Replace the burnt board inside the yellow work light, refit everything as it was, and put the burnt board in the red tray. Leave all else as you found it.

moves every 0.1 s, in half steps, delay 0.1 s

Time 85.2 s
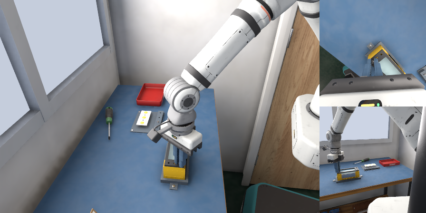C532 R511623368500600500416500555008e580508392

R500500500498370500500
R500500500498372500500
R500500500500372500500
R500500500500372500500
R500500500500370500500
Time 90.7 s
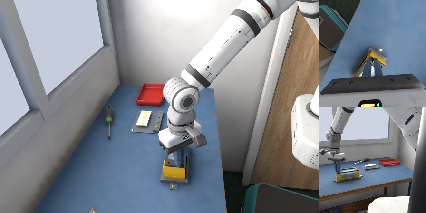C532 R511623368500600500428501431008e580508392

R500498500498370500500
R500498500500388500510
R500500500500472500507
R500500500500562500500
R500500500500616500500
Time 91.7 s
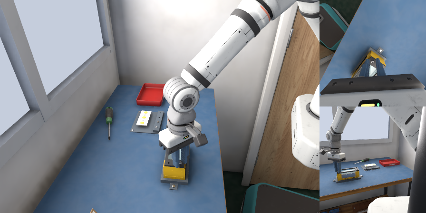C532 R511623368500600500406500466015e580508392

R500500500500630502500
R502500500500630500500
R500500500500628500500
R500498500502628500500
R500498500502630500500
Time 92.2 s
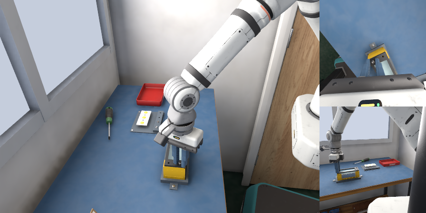C532 R511623368500600500428500569015e580508392

R500500500500630500500
R500500500500628500500
R500500500500628500500
R500500500502630500500
R500500500502630500500
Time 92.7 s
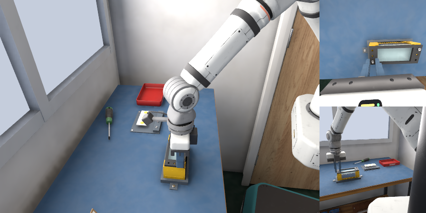C532 R511623368500600500531500595015e580508392

R500500500502628502500
R502500500500628502500
R502500500500630502500
R500498500500630500500
R500498500502628500500
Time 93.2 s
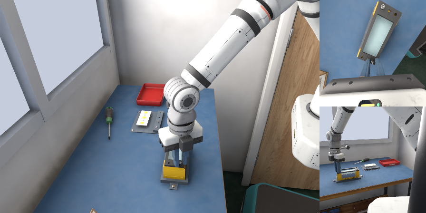C532 R511623368500600500599500512015e580508392

R500500500502628500500
R500500500502630502500
R500500500500622502500
R500498500500580500500
hold
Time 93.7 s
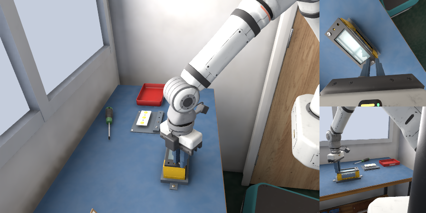C532 R511623368500600500558500419015e580508392

R500500500
hold
hold
R500500500500500500485
hold
hold
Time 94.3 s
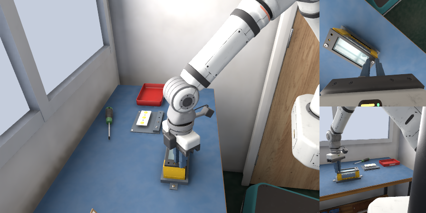C532 R511623368500600500553500415009e580508392

hold
R500498500500474500500
R500498500500426500500
R500498500500388500500
R500498500498372500500
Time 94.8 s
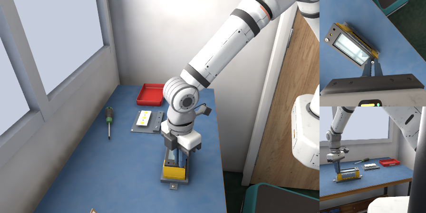C532 R511623368500600500577500436008e580508392

R500498500498370500500
R500498500498372500500
R500498500500372500500
R500498500500372500500
R500498500500370498500
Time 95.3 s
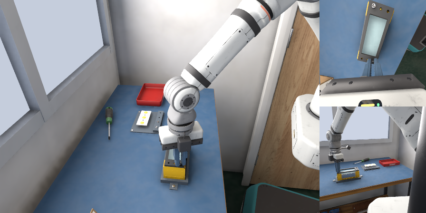C532 R511623368500600500591500541008e580508392

R500498500498370498500
R500498500498370498500
R500498500500372500500
R500498500500372500500
R500498500500370500500
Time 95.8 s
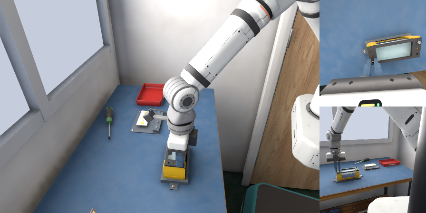C532 R511623368500600500502500600008e580508392

R500498500498370500500
R500498500498370500500
R500498500500372498500
R500498500500372500500
R500498500500372500500
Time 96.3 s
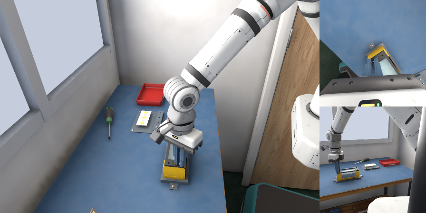C532 R511623368500600500411500545008e580508392

R500498500498370500500
R500498500500370500500
R500498500500370500500
R500498500500372500500
R500498500498372498500
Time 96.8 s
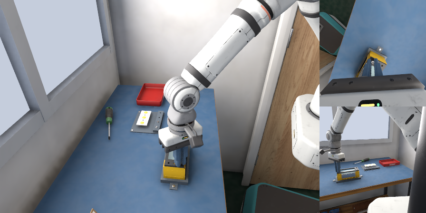C532 R511623368500600500421500439008e580508392

R500498500498370498500
R500498500498370500500
R500498500500398500500
R500496500500446500500
R500494500
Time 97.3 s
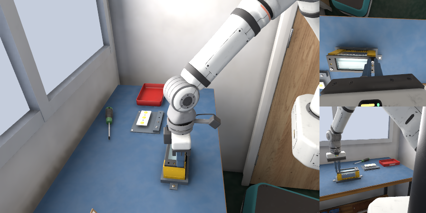C532 R511623368500600500509500400008e580508392

hold
hold
hold
R502484500
R502468502500502500500
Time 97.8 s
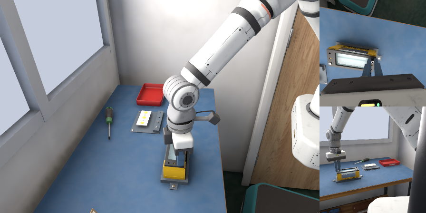C532 R511621368500600500511500401008e581507392

R499466508500510500500
R495480521500526500500
R488492547500558500500
R487496571500588500500
R484498587502606500500
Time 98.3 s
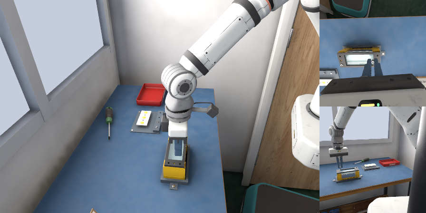C532 R509616376500600500474500403008e582504397

R481500590502614500500
R481500592502616500500
R481500594502616500500
R481500594502616500500
R481500592502618500500
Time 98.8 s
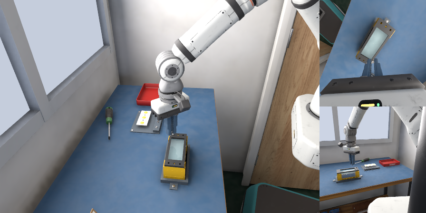C532 R504616400500600500405500470008e579505408

R481500592502618500500
R481500592502618500500
R481500592502618500500
R483504592502618500500
R481518592502616500500
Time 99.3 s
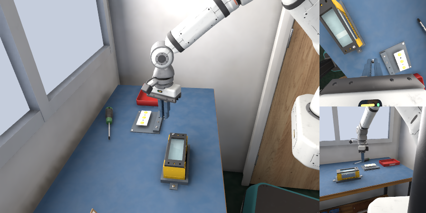C532 R500616421501600500419501558008e577506418

R481534592502616502500
R481552590502614502500
R484560585502606500500
R488558565500582500500
R491546541500554500500
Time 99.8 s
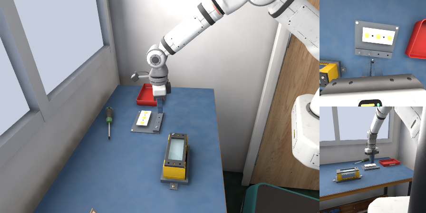C532 R495627444501600500502500600008e571515429

R497528520502528502500
R499514506
R500504500500502500500
hold
hold
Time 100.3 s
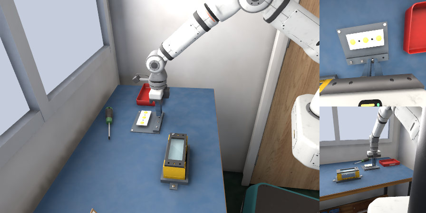C532 R494633447500600500520500598008e568520433

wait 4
R500500500
R500504500
R500506500
R500508500
R500508500
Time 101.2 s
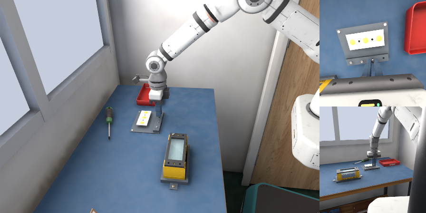C532 R494634447500600500520500598008e567520433

R500510500
R502510500
R502510498
R502510498
R500510500
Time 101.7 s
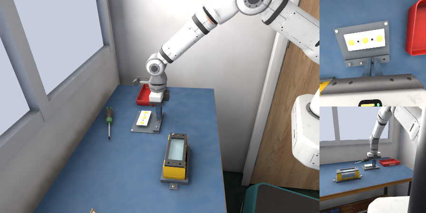C532 R495637447500600500520500598008e567522433

R500508500
R500500500
hold
hold
hold
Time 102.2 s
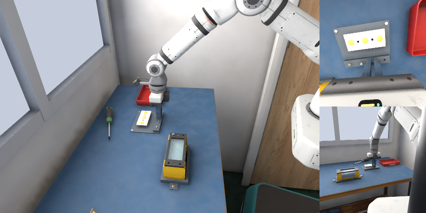C532 R495637447500600500520500598008e566522433

hold
hold
R500500500500500500510
R500500500500500500507
hold
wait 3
